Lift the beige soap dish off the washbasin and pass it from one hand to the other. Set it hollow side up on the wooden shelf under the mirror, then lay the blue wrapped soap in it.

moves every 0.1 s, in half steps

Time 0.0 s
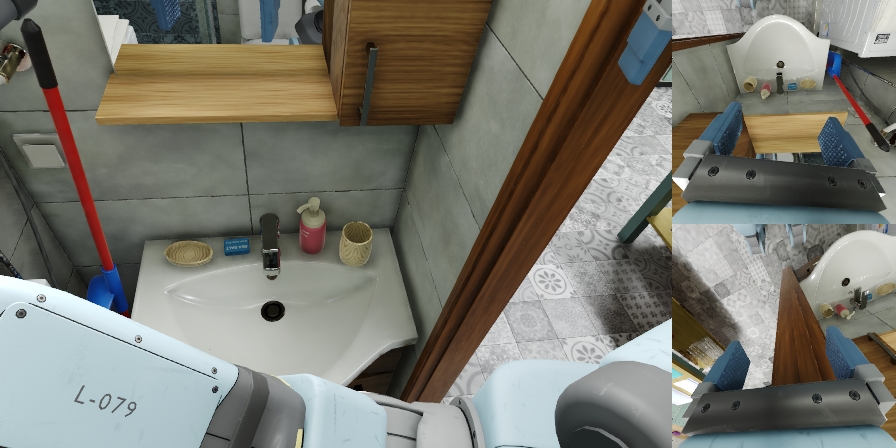C549 R586553343500600500401500510094e679523311 L474559364500600500400500510094e441536273

hold
R495504496500502500500 L494504499501498502500
R486512490498506501500 L489508498504496502500
R473524482496514505500 L478518496507494503500
R458534475496520508500 L462528495511490502500
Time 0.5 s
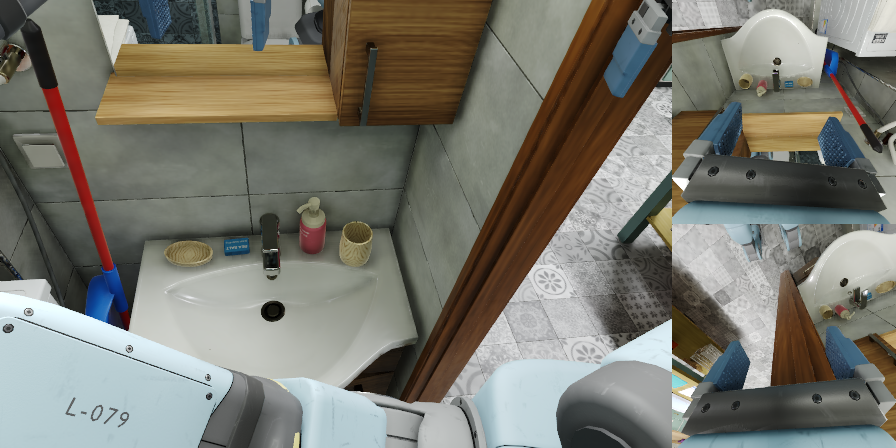C549 R582556340497600498402497518094e678523311 L471562363498600504400498506094e439538271

R449544469494526509500e477492494 L447538490515486504500
R443552464490532510500e474490494 L436548486518484505500
R446554464490534510500e475492495 L431554482519484504500
R451554468490534510500e476494497 L430556480521484502500
R456552472488534511500e478496496 L435560480519484499500e463572443
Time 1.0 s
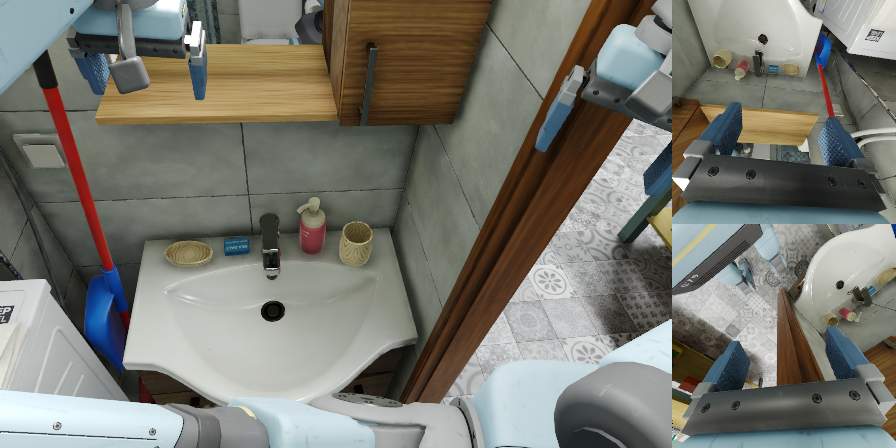C549 R567571331487599492412492548094e671521310 L453576359494597522401496490094e428554258

R460550474488534511500e479496498 L437564480519484496500e472568442
R464548476487534509500e479496498 L443568481518486495500
R465548478487534509500e479496498 L447570480517486493500
R466546480487534509500e480496499 L451574483518488490500
R469544483486534507500e480498499 L458578485518488487500
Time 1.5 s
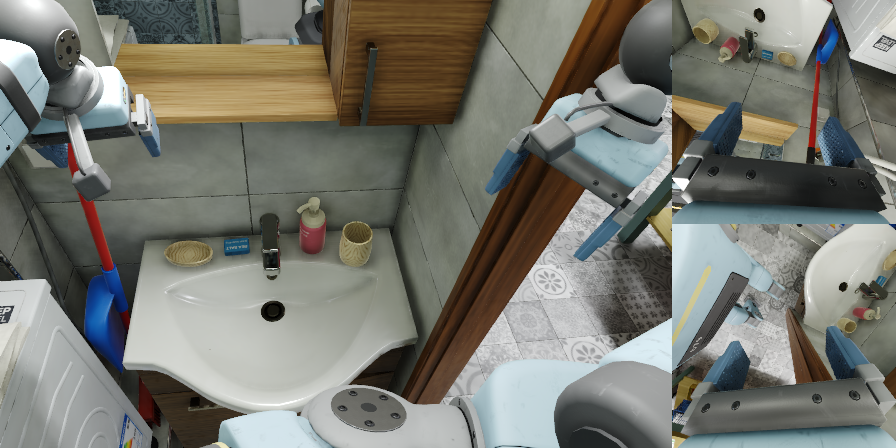C549 R557584324475596486434494575094e665520309 L438596354498592538403507478094e422572242

R471542486486534507500e480498499 L465582488517488486500
R474540487486532507500e482498498 L473586492516488484500
R476540490486532507500e482498498 L479588498515490480500
R477538492484534509500e483498500 L485588503514490478500
R475536493484534509500 L491590508512488475500
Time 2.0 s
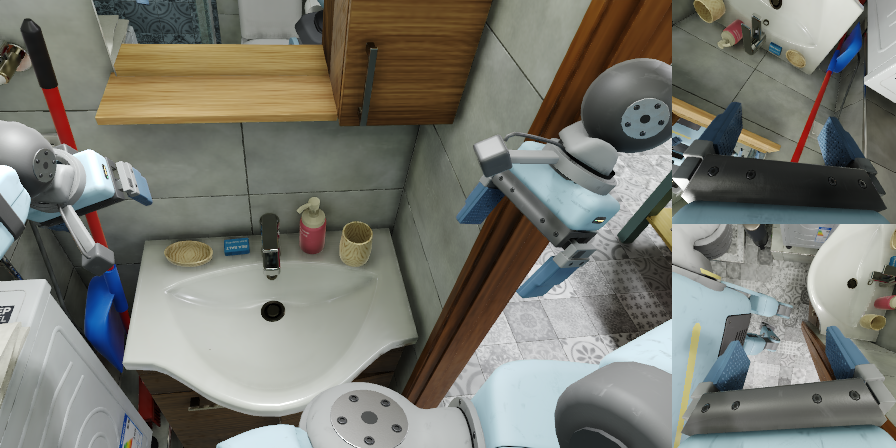C549 R550596321462591482462502592094e659519309 L432620354510585552409529470094e423582230

R478538493485532506500 L496590515511488473500
R479536495485532506500 L499590520508490473500
R481534496483534507500 L500588524503490473493
R481534496483532507500 L501586529501488473500
R482534498483532507500 L503586532499488474486
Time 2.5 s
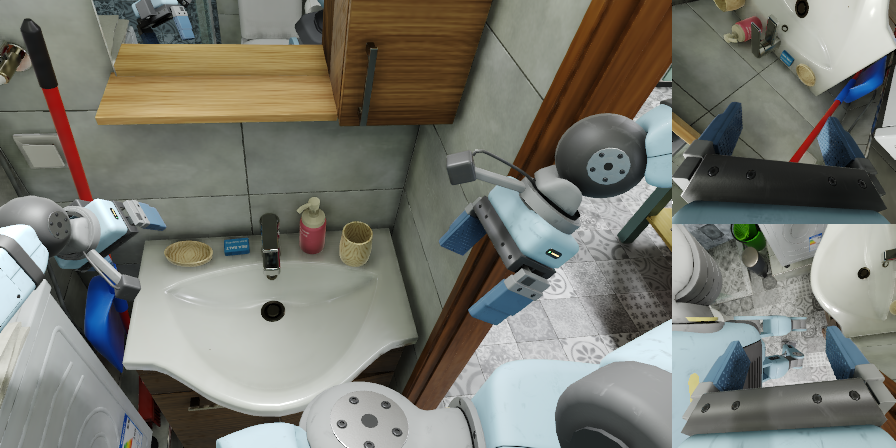C549 R544606320451585482492516598094e654520310 L432645360526577558424553463094e419589234

R483532500483532507500 L501586533495488475500
R483530500481532508500 L500586534490488475479
R484530499481532508500 L498586536488488479500
R484530501481532508500 L496586537486488480492
R485528503481530508500 L495584538486488483500
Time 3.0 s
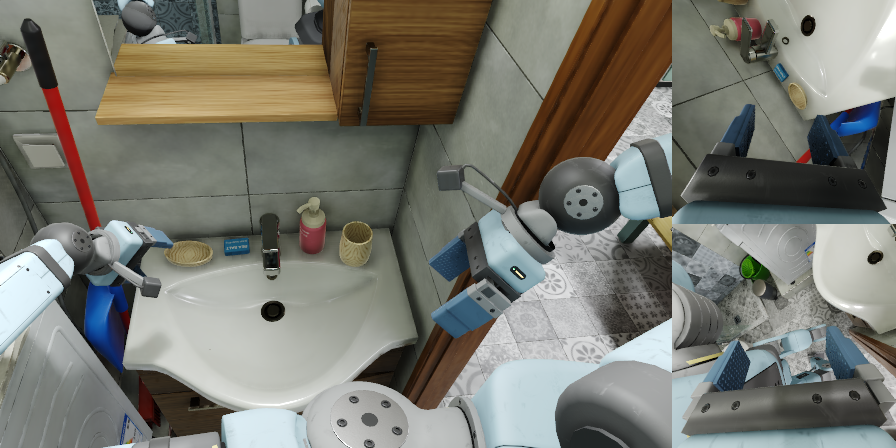C549 R539614320440578484520534592094e650522314 L431669370536576554442563449066e413596250

R485528503481530508500 L493582539484488487493
R487526502481530508500 L491582540482490491500
R487526502480530509500 L490582541481490494494
R488526504480530509500 L488580545482490498500
R486524505480530509500 L484578547480492502493
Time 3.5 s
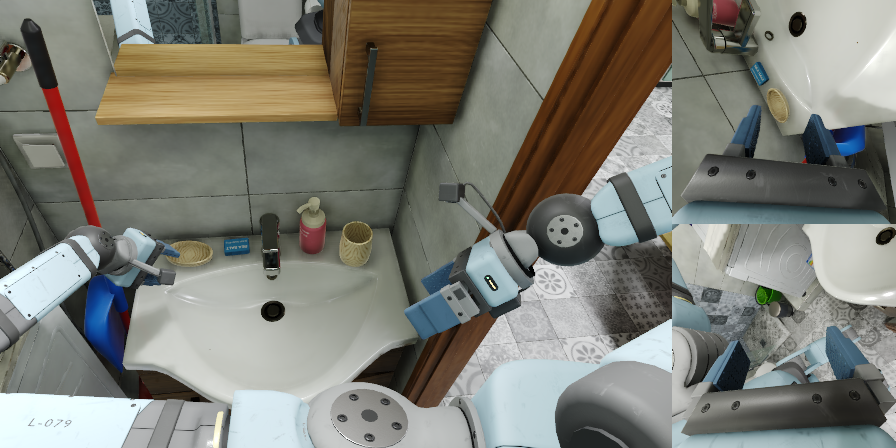C549 R535621321429570489541553574094e647527321 L428692382537583543452556433046e409605272

R488524504478528510500 L482576551477494506500
R488522504478528510500 L481572557477494509493
R488520504478528510500 L479566561476494512500
R488520504478528510500 L478560564474494515493
R488520504476526512500 L480556563475492517500
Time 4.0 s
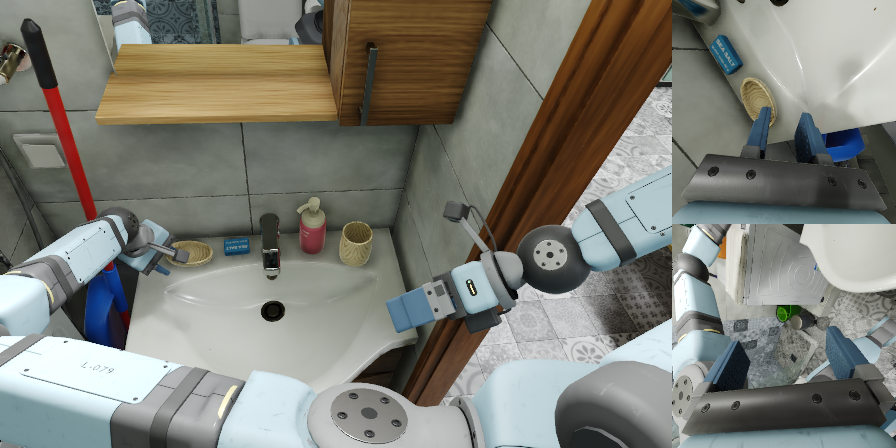C549 R532627322421561495552571548094e647537332 L423711399526594524452534419032e412619297

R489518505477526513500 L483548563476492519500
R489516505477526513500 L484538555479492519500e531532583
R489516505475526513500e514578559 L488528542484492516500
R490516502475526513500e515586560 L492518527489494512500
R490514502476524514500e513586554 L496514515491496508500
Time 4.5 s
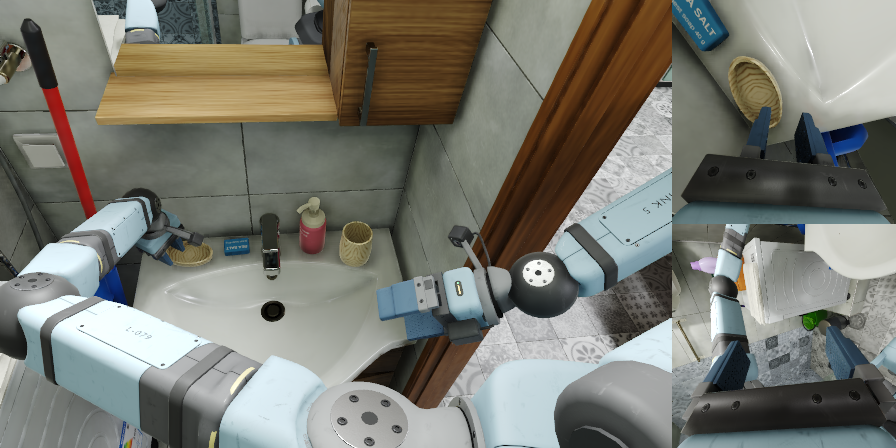C549 R529632323414550503550585516094e650557348 L420720410512599509454514412032e419628316

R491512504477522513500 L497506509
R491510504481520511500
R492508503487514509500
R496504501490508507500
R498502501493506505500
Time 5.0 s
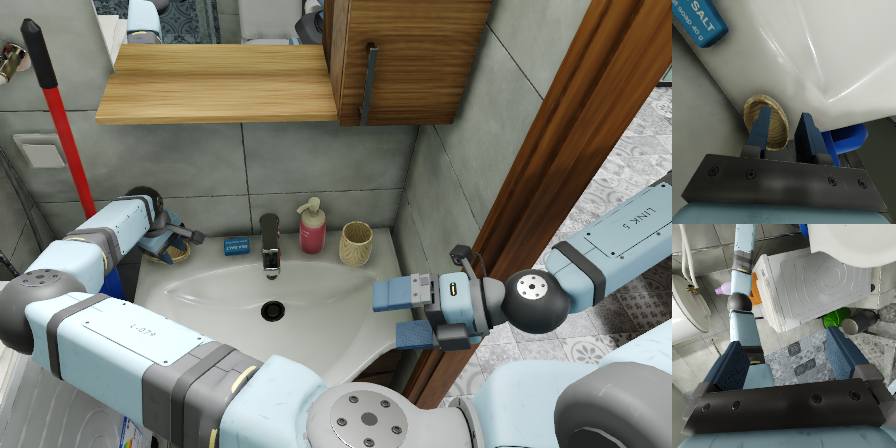C549 R527634324410543509543590496094e652574357 L419721411511599508454512412032e420629318

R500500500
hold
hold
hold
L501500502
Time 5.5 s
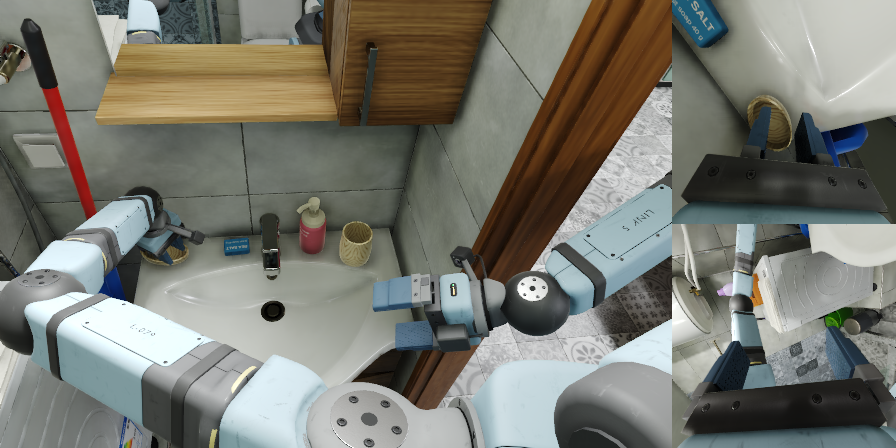C549 R527634324410543509543590496094e652575357 L419721411511599508454512412032e420629318

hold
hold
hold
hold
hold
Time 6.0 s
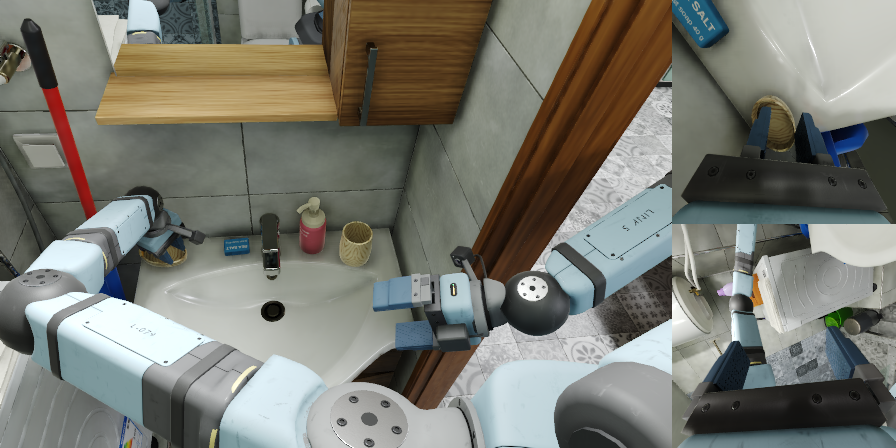C549 R527634324410543509543590496094e652575357 L419721411511599508454512412032e421629319

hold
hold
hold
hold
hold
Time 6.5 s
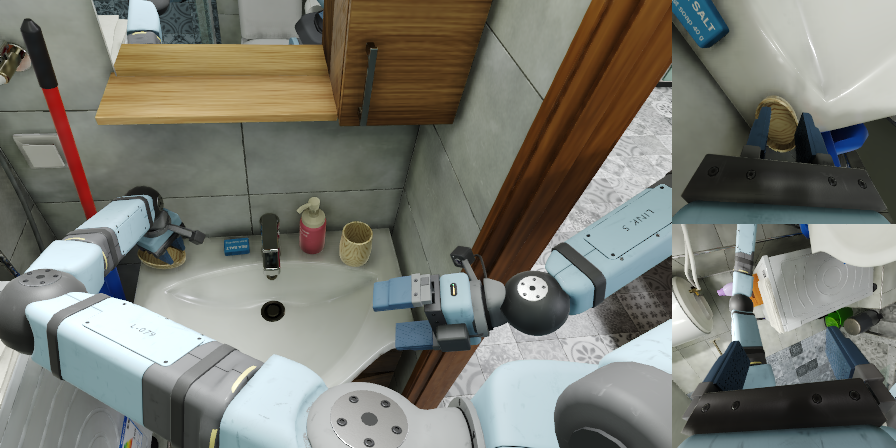C549 R527634324410543509543590496094e652575357 L419721411511599508454512412032e421629319

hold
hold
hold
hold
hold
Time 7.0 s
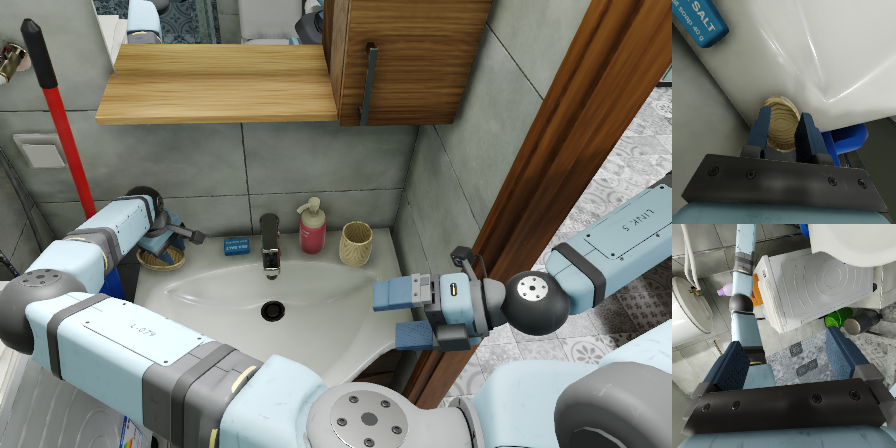C549 R527634324410543509543590496094e652575357 L419721411511599508454512412032e421629319

hold
hold
L499502498498496501500
L496504498498490501500
L494506499501484502500
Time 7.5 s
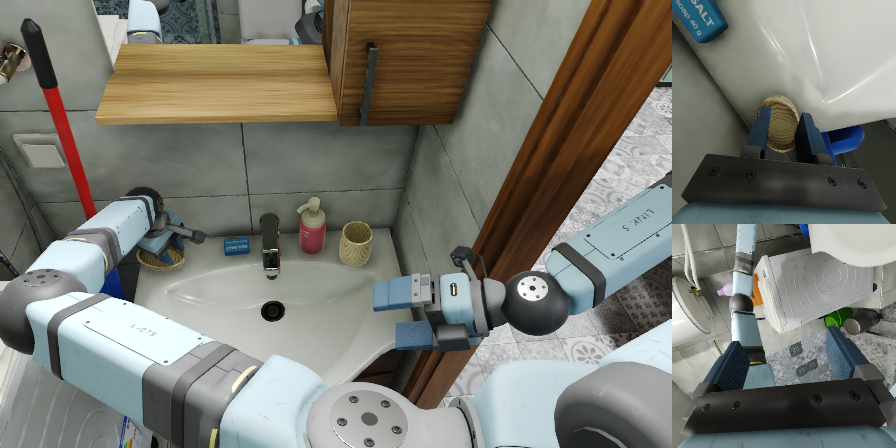C549 R527634324410543509543590496094e652575357 L419721411510599508459512410032e421629319

L493508497501478502500
L491510497501472502500
L488512496499468503500
L488512496499466503500
L488512496501464502500
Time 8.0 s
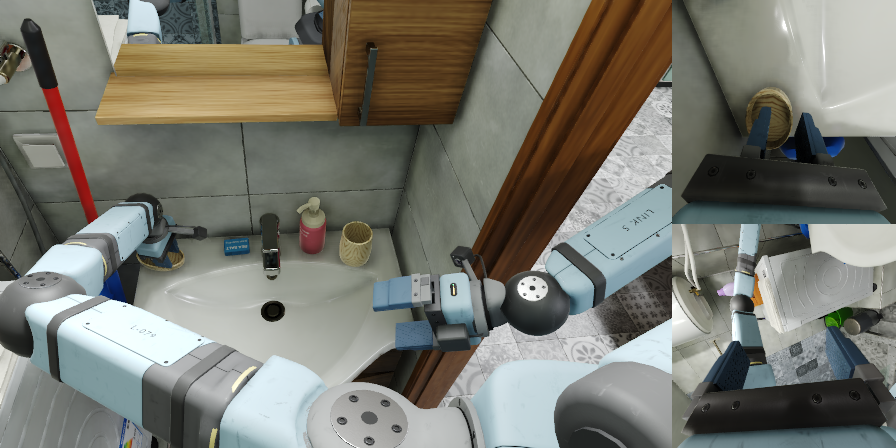C549 R527634324410543509543590496094e652575357 L416724410505599511487512402032e420629318

L487512495501464502500
L488512494498468501500
L492510496498474501500
L493510497501478502500
L494518499501486502500
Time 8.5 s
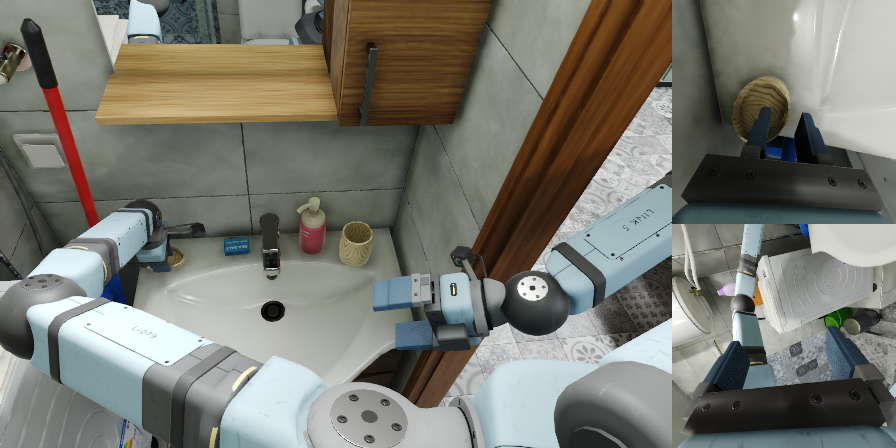C549 R527634324410543509543590496094e652575357 L413728409500599512513512402032e420630318

L497526499500492500500
L499528498
L500524500
L500514500
L500504500
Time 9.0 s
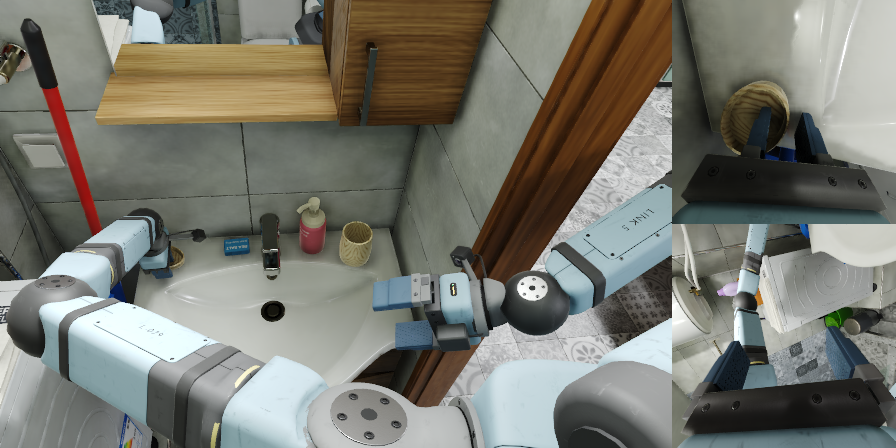C549 R527634324410543509543590496094e652575357 L413733409500599512515511402032e422633320

hold
L500500500500500500468
L500500500
hold
hold
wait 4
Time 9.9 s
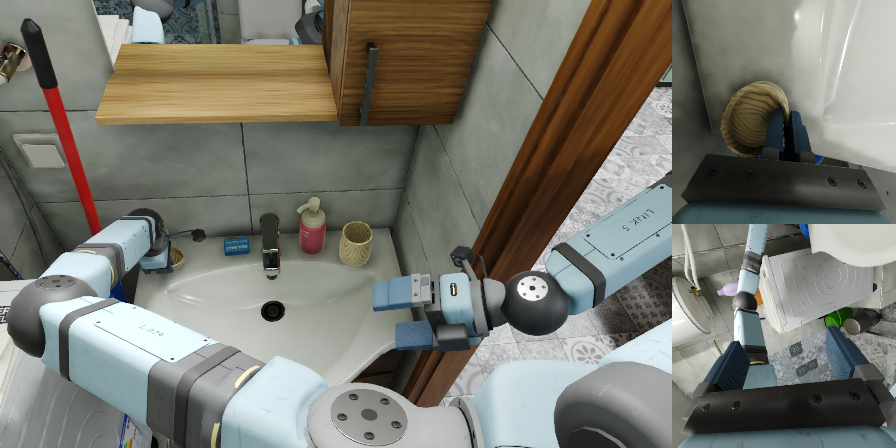C549 R527634324410543509543590496094e652575357 L413733409500599512515511402007e422633320

R498502501498502501500 L502488496
R497504502495506503500 L506476491
R497506502488510508500 L510460486
R495506503482514510500 L518448477500504500500e479462466
R495506506479518512500 L529448468500508500500
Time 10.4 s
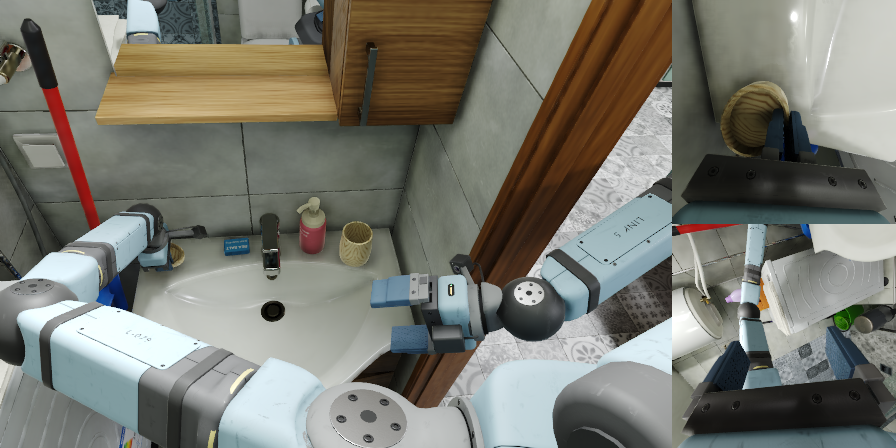C549 R526636325409539513538592485094e653584360 L415725405500599512514512402007e418628314

R493508507477522516500 L541460457500512500500
R493510507475522517500 L557474446500520500500
R492508510474522515500 L572482438499526498500
R496508512474524515500 L579486435499528498500
R496508512475524517500 L583490437500528500500
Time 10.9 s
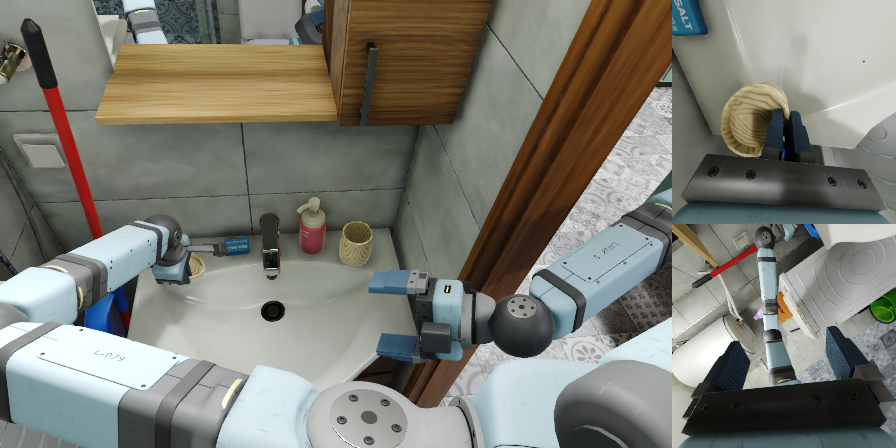C549 R524638327408530524518589457094e653610364 L432718390503599511494511401007e413621301

R497508514475522517500 L589492443500530500500
R499510516475522517500e498578494 L593494448499530498500
R500512517475522517500 L595496454499530498500
R500512514476522514500 L597498457499530498500
R503514518476524514500 L600500462499528498500
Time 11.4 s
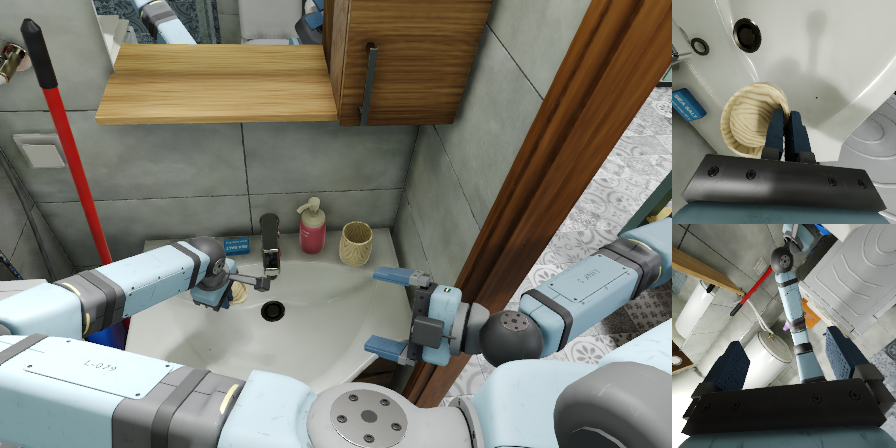C549 R524641332410523537493577436094e653632362 L458717376506599510467511406007e412619297

R504516519477524516500 L602500468500528500500e508508529
R505518521477524516500 L603502477500528500500
R508518521476524514500 L604504481499528498500
R509522520476524514500 L603508484499528498500
R509526520476526514500 L604506489500528500500
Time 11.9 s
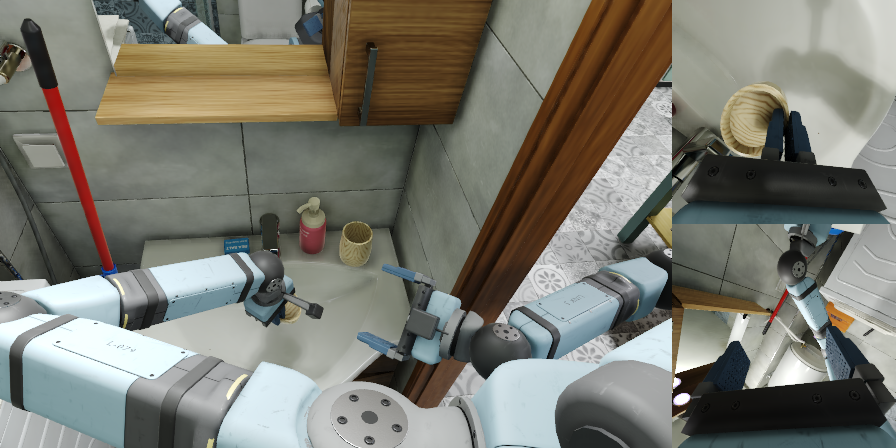C549 R525646337418521553467557425094e652652356 L486718370509599507443511419007e416625308

R512528521475526513500e496558473 L605506490500526500500
R515530521476526512500e499552474 L605508493501526497500
R518534522476526512500e498554470 L605508493501526497500
R518538519478526510500e499554467 L603508494500526500500e550534575
R520542518477528509500e499554467 L603510494500526500500e558534577
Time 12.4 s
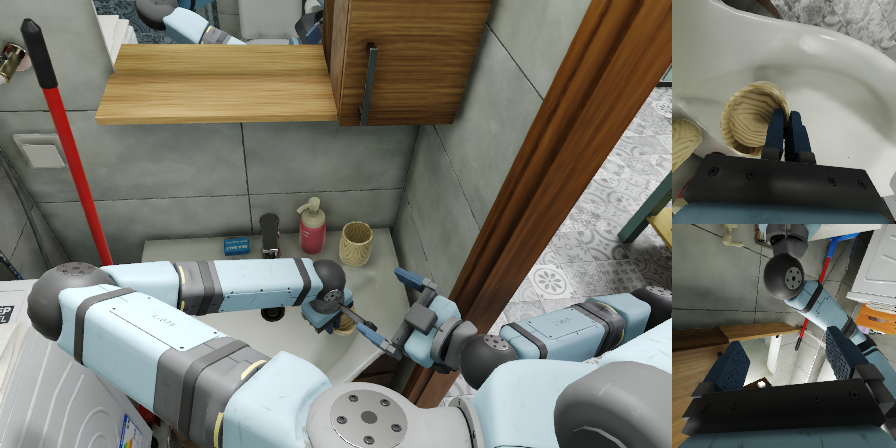C549 R529655343430526566442535426094e652668348 L516720367510599505424511436007e427635327

R521544517477528509500e499552464 L600516494499522498500e561538570
R525548515477528509500e501550463 L584526498500516500500e557538558
R525552512477528506500e503546462 L563532500502510499500
R522548507481524504500e500540466 L540530501
R519542504483520504500e501534470 L523522501
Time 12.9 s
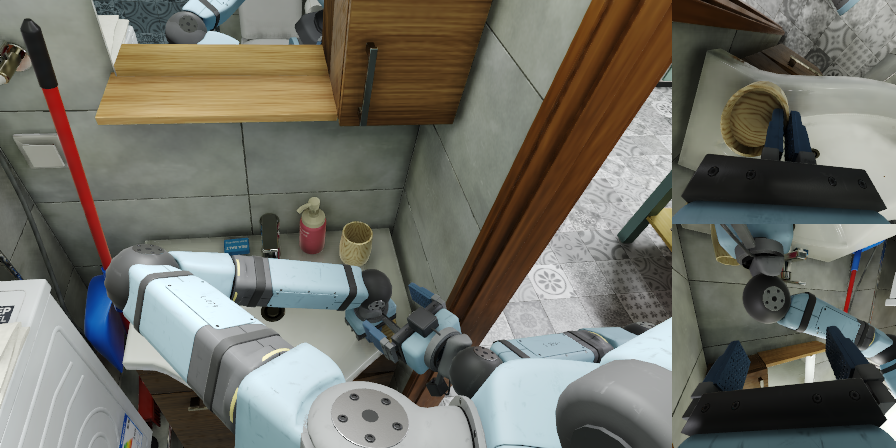C549 R536668347446537576423515438094e652681338 L536727367511599503416511447007e441644342

R514532503488516504500e500524478 L510510500
R508520502493510500500
R504510499497504499500
hold
L500500500
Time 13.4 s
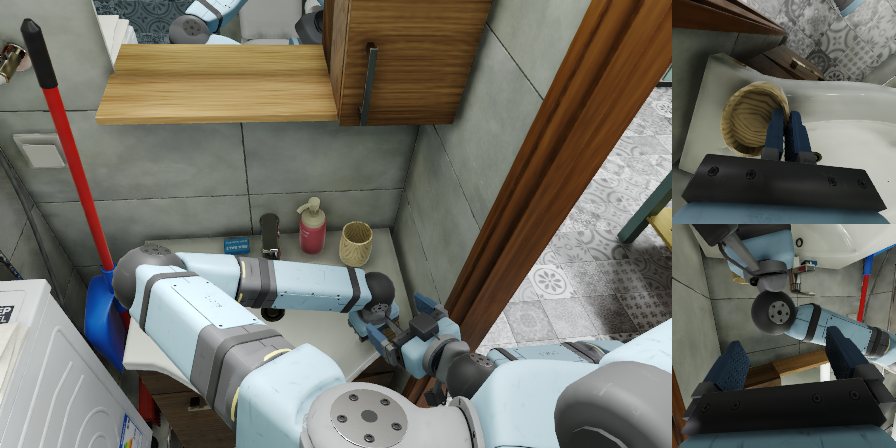C549 R538673347452541578418510444094e653685334 L537729367511599503416511446007e442645342

hold
L500500500
L500508500
L500518500
L500522500
L500520500500500500514
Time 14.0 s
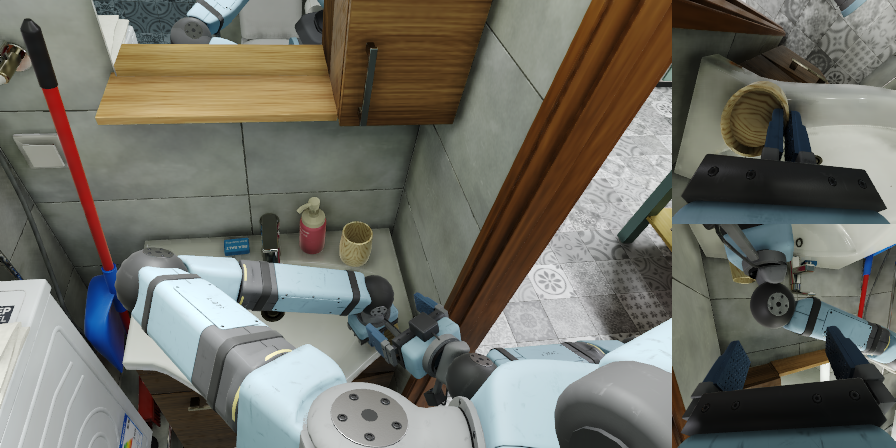C549 R538673347452541577418510444094e653685334 L537732367511599503416511446007e443647342

L500512500
hold
hold
hold
hold
